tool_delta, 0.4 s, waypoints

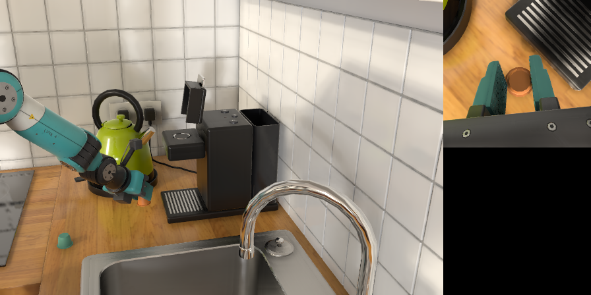R -207 551 1078, 39 66 65, 91 -17 -37, 28. Camera 615, 0 37 93, 100 0 0

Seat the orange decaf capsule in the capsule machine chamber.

R595539390485496510496
